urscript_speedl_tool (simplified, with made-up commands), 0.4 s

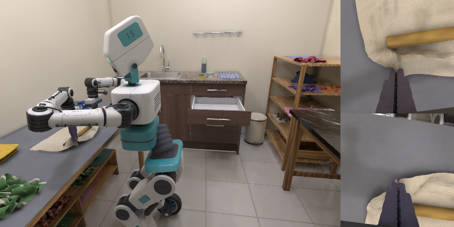R -503 513 1263, 0 100 0, -17 0 -99, 2. L -544 513 1013, 0 100 0, 17 0 99, 2. Base. Camera 1351, -1 35 94, 100 2 0

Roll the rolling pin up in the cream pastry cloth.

right: speedl(in_tool([-0.002, 0.001, -0.001, 0.00, 0.00, 0.00]), a=5)
right: rq_move(255)
left: speedl(in_tool([0.000, 0.000, 0.000, 0.00, 0.00, 0.00]), a=5)
left: rq_move(255)
set_base([0.000, 0.000, 0.000])
